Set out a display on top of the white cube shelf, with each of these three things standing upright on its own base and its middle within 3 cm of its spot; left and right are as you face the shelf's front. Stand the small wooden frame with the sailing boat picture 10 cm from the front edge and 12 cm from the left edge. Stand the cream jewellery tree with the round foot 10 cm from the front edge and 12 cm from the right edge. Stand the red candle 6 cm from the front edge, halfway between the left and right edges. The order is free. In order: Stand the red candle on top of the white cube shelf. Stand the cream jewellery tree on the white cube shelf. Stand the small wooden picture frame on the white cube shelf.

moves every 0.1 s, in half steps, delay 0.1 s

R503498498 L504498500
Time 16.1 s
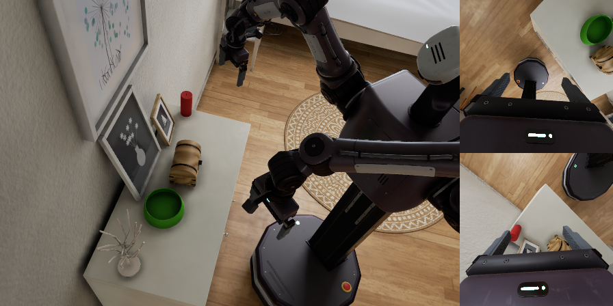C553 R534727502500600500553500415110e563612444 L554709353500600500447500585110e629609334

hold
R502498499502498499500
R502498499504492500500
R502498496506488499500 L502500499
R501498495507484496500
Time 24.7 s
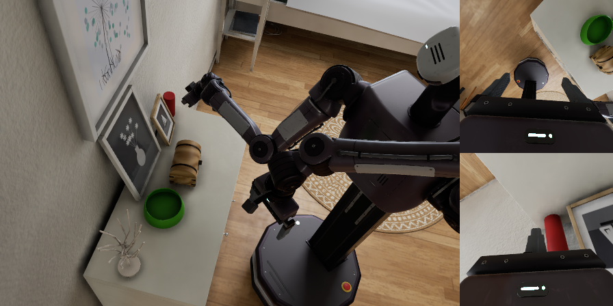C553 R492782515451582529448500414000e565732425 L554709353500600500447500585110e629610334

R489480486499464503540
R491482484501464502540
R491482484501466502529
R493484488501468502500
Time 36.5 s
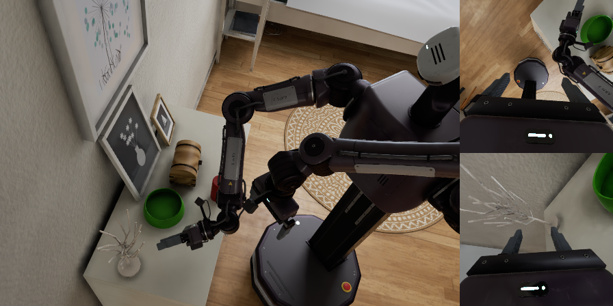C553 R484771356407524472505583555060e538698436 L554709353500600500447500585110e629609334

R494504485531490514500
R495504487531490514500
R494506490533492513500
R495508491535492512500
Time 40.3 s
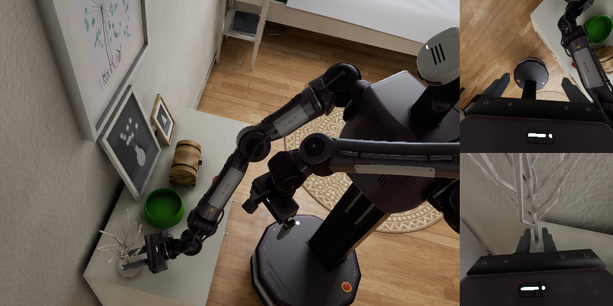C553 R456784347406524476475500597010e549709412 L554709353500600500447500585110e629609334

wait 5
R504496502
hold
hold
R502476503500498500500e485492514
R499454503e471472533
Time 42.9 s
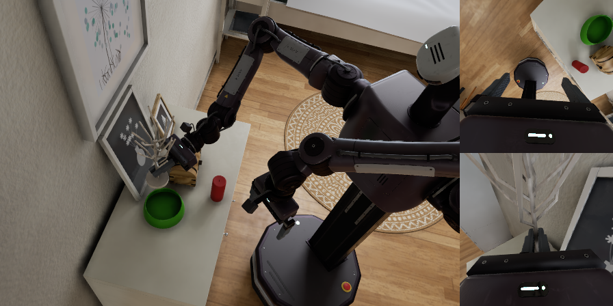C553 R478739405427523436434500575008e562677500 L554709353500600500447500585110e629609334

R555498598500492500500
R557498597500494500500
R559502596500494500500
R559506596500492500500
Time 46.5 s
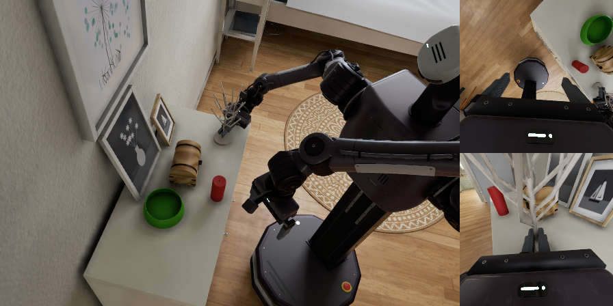C553 R531784478440524424421500562008e625709505 L554709353500600500447500585110e629610334

R502500499500500500538
hold
hold
hold
hold
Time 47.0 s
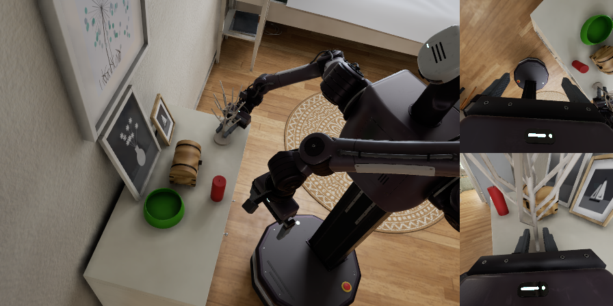C553 R531785478440524424421500562034e624709505 L554709353500600500447500585110e628610334

hold
R504496502
R512492512
R522488526500498500500
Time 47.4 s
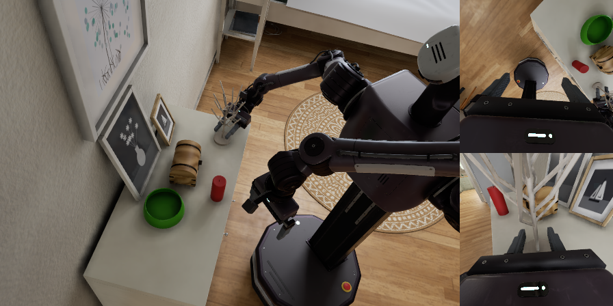C553 R531784479440524424421500562046e624709505 L554709353500600500447500585110e629610334

R536478546501494495500e497452523
R545464561506492490500e495430535
R538450568510486485500
R524438572513480483507
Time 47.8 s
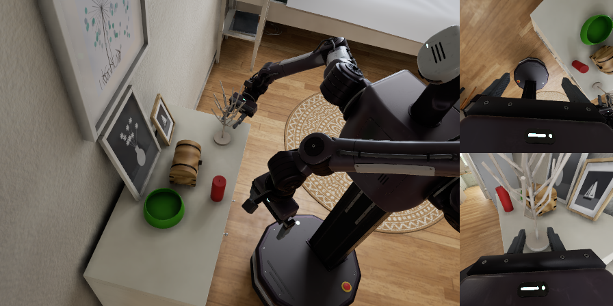C553 R539779490445530422419503558046e625699510 L554709353500600500447500585110e629610334

R502432571516478484500
R485432565517476485525
R468432560517476490500
R457436560519478496537
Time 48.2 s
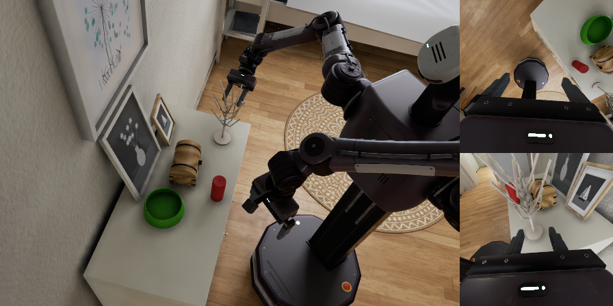C553 R537762507466547419410507542066e609675516 L554709353500600500447500585110e628610334

R444446559522478501500
R434454553522480506526e411466487
R423466538522482510500
R415478522523484512508
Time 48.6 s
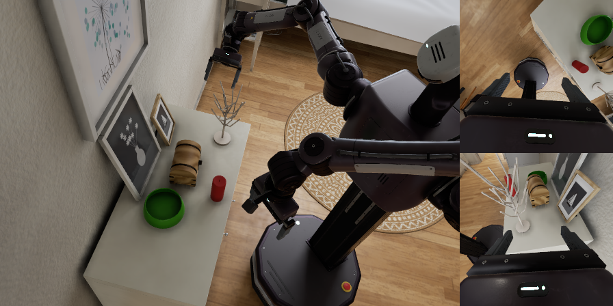C553 R524753518476558422404500530107e594668515 L554709353500600500447500585110e629610334

R410488493524488516500
R409496468523490519500
R414500448522494517500
R419504437520496518500
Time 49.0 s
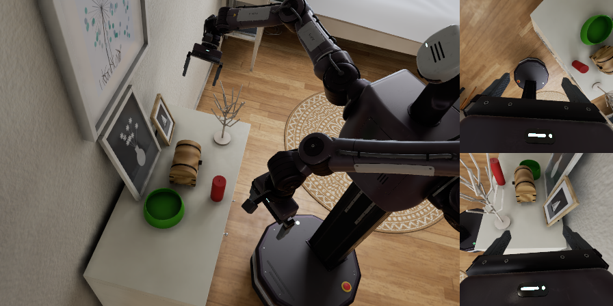C553 R504752515476568431403484519110e582666511 L554709353500600500447500585110e629609334

R425504432520496518500
R430504428517496518500
R439504432516498516500
R448504440515500514500
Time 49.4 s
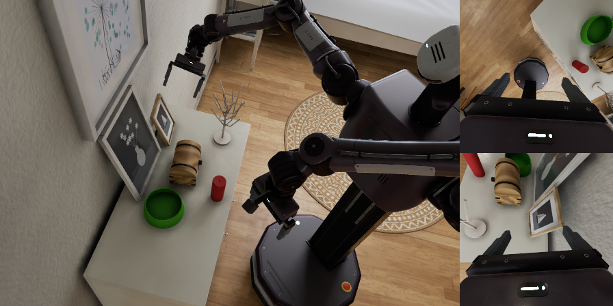C553 R487753500469574440405470512110e577665509 L554709353500600500447500585110e629609334

R462502455511500510500
R478500471506500506500
R491498484503500505500
hold
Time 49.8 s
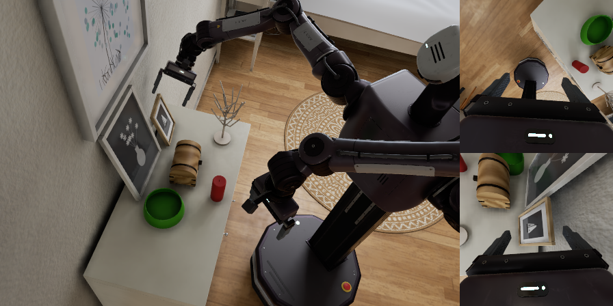C553 R479754491464576445408463510110e574666508 L554709353500600500447500585110e629609334

hold
hold
R499506491500500496500
R494516482499500491500
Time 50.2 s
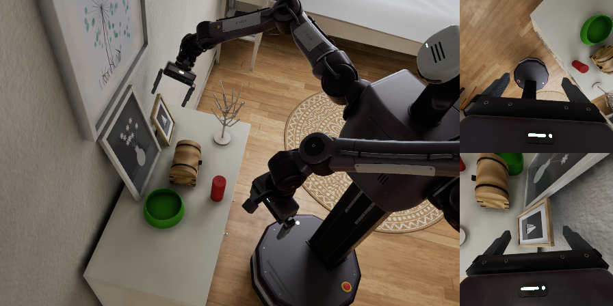C553 R479755491464576446408463510110e575666508 L554709353500600500447500585110e629609334

R488526475499500491500
R487532473
R490530476501500497500
R495524480
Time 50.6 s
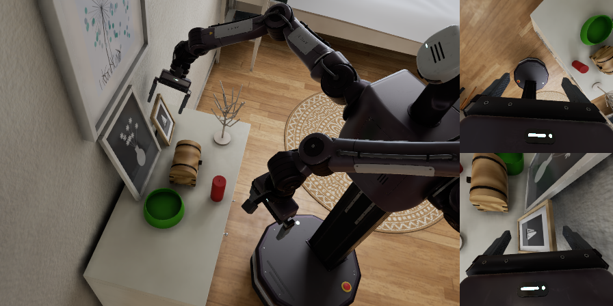C553 R475761486468577445406468510110e569671505 L554709353500600500447500585110e629609334

R496516486
R501512490500500500460
R509508492500500496460
R519506493498500489460
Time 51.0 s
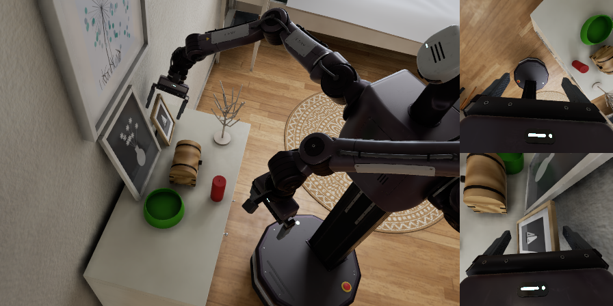C553 R474765483469578445405469509110e566674504 L554709353500600500447500585110e629609334

R525500492498500489500
R529498490498500489500
R533498490499500487460
R533494485499500487460
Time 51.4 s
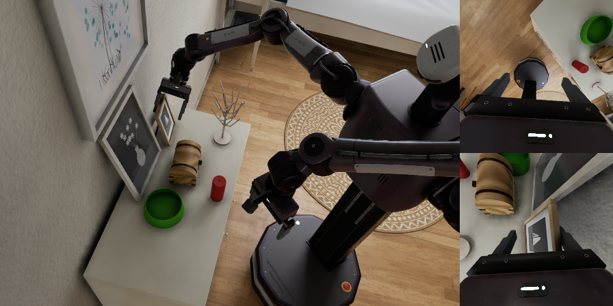C553 R479766481476579444403477510078e566673504 L554709353500600500447500585110e629609334

R533490485499500487460
R533490485498500489460
R523492491499500494460
R511496496501500497465
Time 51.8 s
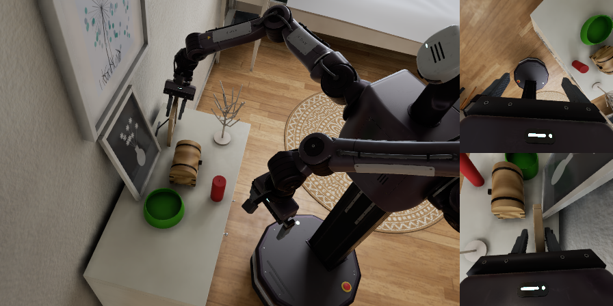C553 R485764478482581444402486510028e568672505 L554709353500600500447500585110e629609334

hold
R502498499
hold
hold
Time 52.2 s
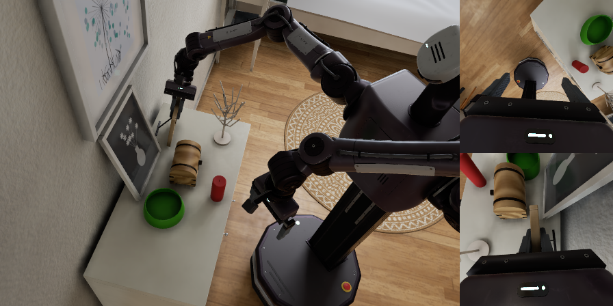C553 R486764478483581444401487510015e568671505 L554709353500600500447500585110e629609334

R503478501
R504456502
R508428505500504500500e518488510
R512406505499506498500
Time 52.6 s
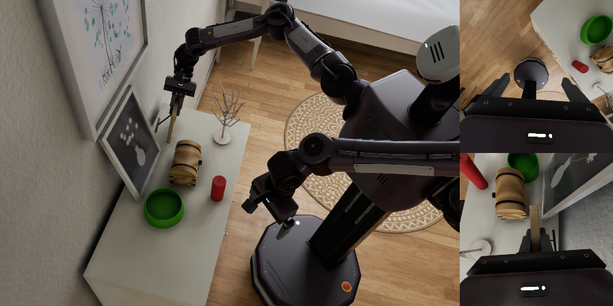C553 R486758479483581444401487511015e569670505 L554709353501600500447500585110e629609334

R514392501498508497500
R517392493498510497500
R518398471498512497500
R518410448499512494500
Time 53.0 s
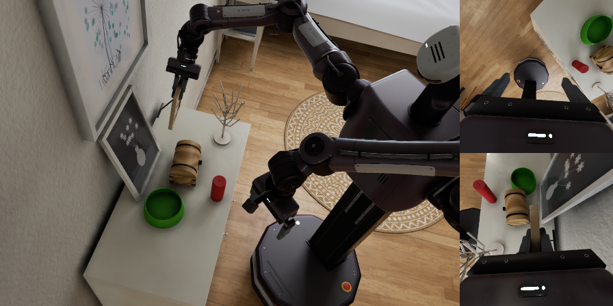C553 R488736478481581445402489518015e576665509 L554709353500600500447500585110e629609334

R518434424499510494500
R519458405498510497500
R519478394498508497500
R518492392498508497500
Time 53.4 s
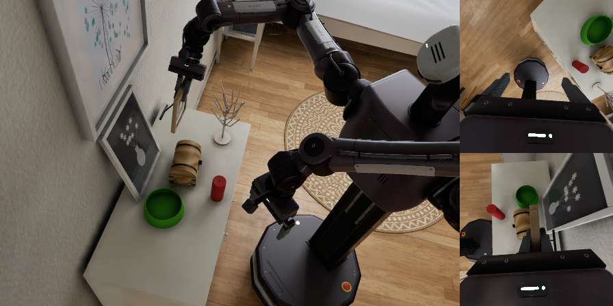C553 R492724460479582446404493526015e581662511 L554709353500600500447500585110e629609334

R515502391496508498500
R513508392498508497500
R512512391498508497500
R511516392498508497500
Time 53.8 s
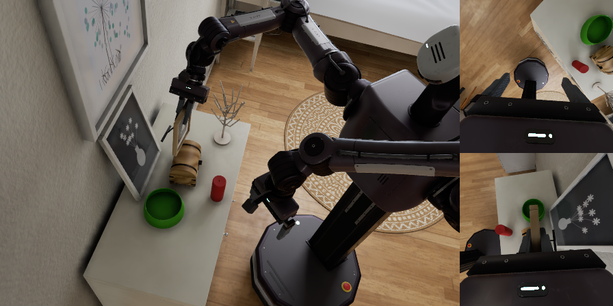C553 R494725437479582446405496532015e577665509 L554709353500600500447500585110e629609334

R509518393497508495500
R504518393496510493500
R498518394495512491500
R494518395494512490500
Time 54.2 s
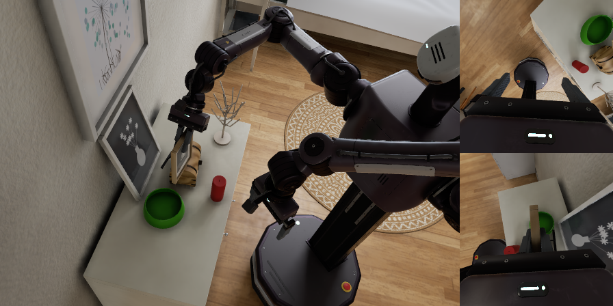C553 R494730410479581446408503540015e562674500 L554709353500600500447500585110e629609334

R485518395493510483500e426540430
R477518398490504478500
R485526400490494478500
R500540402491486480500
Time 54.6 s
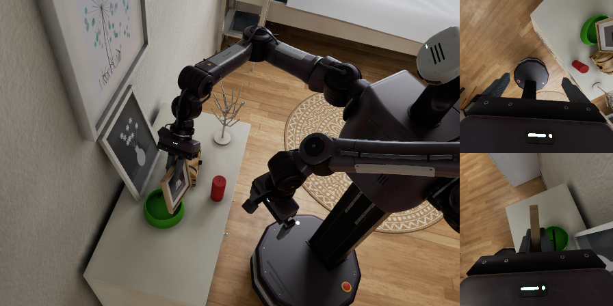C553 R490734390488580441411518543015e550680488 L554709353500600500447500585110e629610334

R514546406494482485500
R523548410497484490500
R527550417498486492500
R527550424499488494500
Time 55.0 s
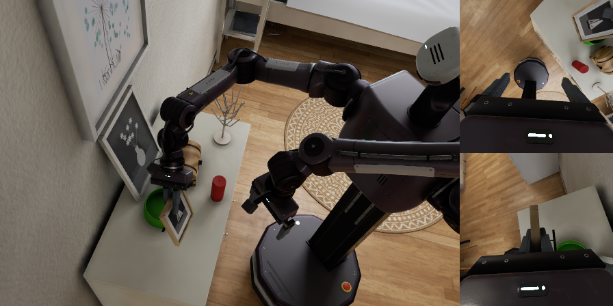C553 R493745369504578438409529531015e540687470 L554709353500600500447500585110e629609334

R526546434498492497500
R523542445498494497500
R520540456499494498500
R515538463499494498500
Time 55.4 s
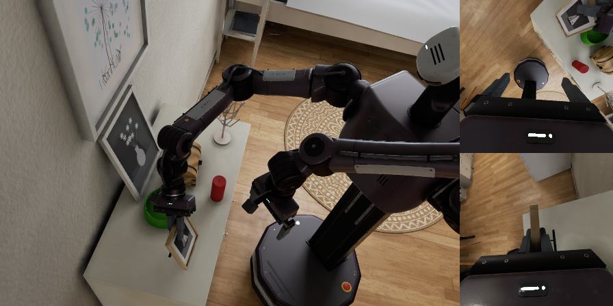C553 R498756355511577437409533524015e538693457 L554709353500600500447500585110e629609334

R513534474
R510528482500498500500
R508520490
R504514495
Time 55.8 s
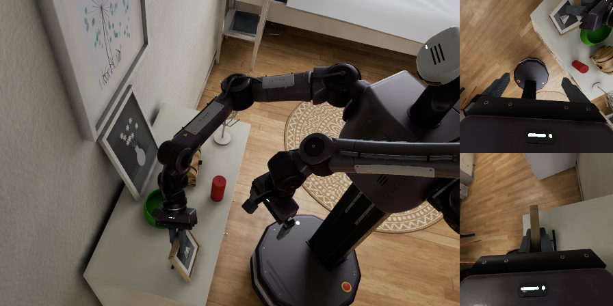C553 R500765349513577437408533522015e537696450 L554709353500600500447500585110e629609334

hold
R504500500
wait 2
R504500500500500500540
R504500500500500500540
R504500500500500500540
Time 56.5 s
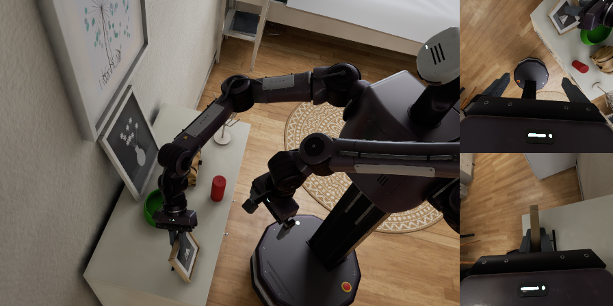C553 R500765349513577437408533522015e538697449 L554709353500600500447500585110e629609334

R503500501500500500540
R503498501500500500540
R504496500500500500527
hold
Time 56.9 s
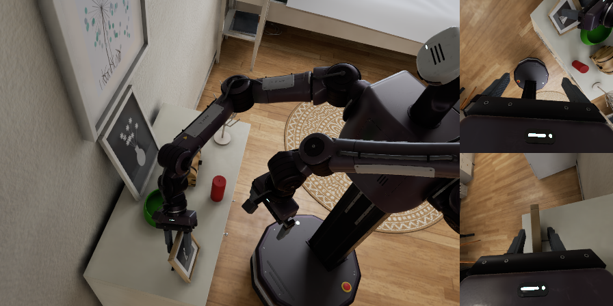C553 R500766349513577438408533522053e538697449 L554709353500600500447500585110e629609334

hold
R500492504
R498482513
R497466523
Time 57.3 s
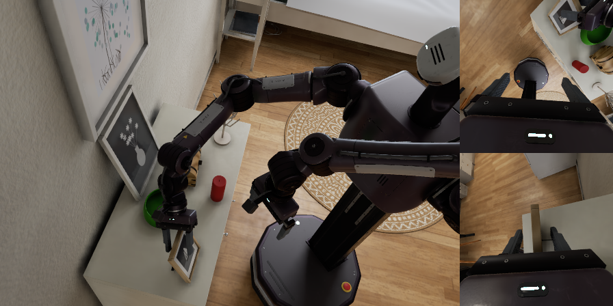C553 R499765350513577438408533522059e537697450 L554709353500600500447500585110e629609334

R494448534498500501500
R491432540
R489424541496498500500
R487426533496498500500
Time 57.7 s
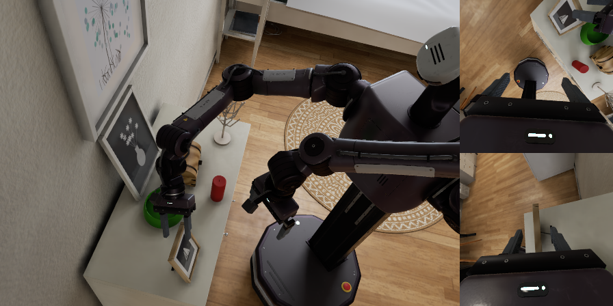C553 R497753358513576437408533521059e537692457 L554709353500600500447500585110e629609334

R487434521494498501500
R491446508494496501500
R494464501497498502500
R495476496497500502500
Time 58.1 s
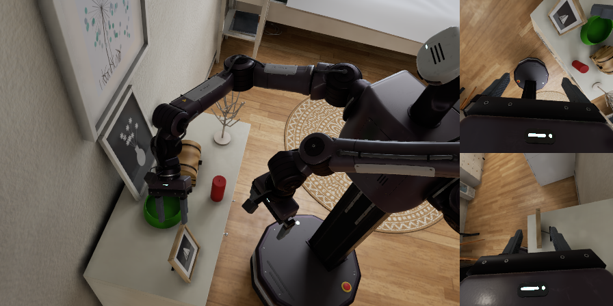C553 R494740362513573434407533518059e537687461 L554709353500600500447500585110e629609334

hold
hold
hold
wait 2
R504498500
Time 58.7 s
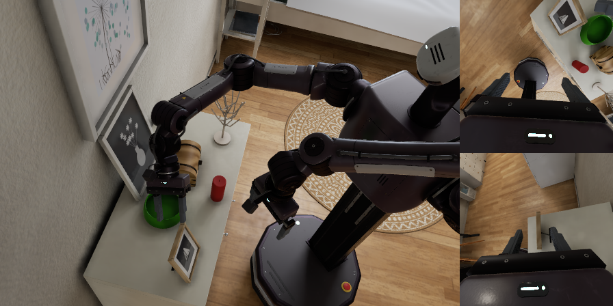C553 R493738361513573433407533518059e537687462 L554709353500600500447500585110e629609334

hold
hold
hold
hold
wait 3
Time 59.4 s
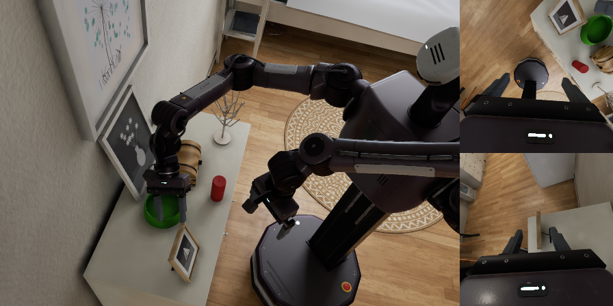C553 R493738361513573433407533518059e537687462 L554709353500600500447500585110e629609334

hold
hold
hold
hold
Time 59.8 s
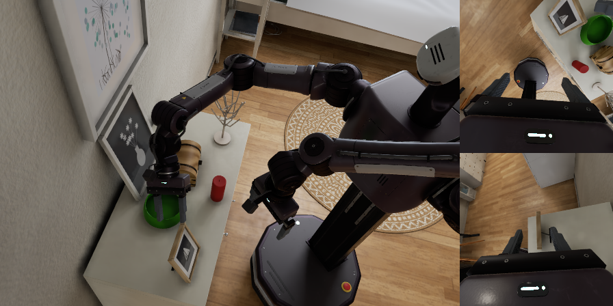C553 R493738361513573433407533518059e537687462 L554709353500600500447500585110e629609334

done
